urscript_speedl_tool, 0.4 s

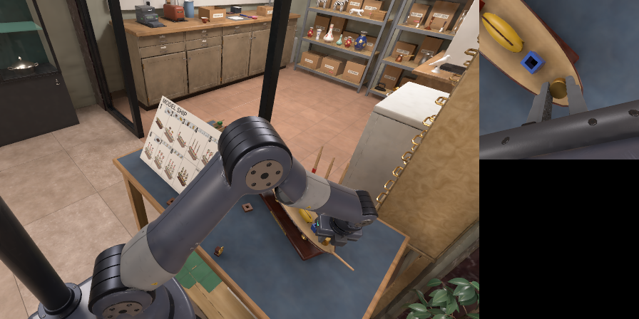R 313 641 451, 3 96 28, 99 0 -11, 22. Base. Camera 1506, 5 62 78, 100 -8 0

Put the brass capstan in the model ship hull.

speedl(in_tool([-0.004, 0.001, 0.014, 0.00, 0.00, 0.00]), a=5)
rq_move(255)
set_base([0.000, 0.000, 0.000])
